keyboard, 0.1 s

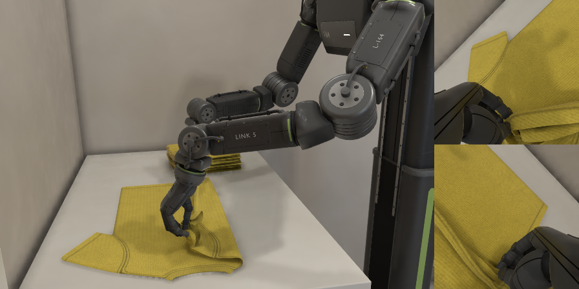R -83 430 1138, 32 94 6, -93 33 -15, 0, tips 12 41 101, 18 47 105, 4 48 105, -10 41 102, -23 43 92. L -75 415 784, 33 94 6, 93 -33 15, 0, tips 11 -43 101, 19 -49 105, 2 -48 105, -10 -42 102, -24 -45 92. Base. Camera 464, -1 28 96, 100 2 0

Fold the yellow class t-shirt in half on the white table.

R> a1 f2 L> a2 f4
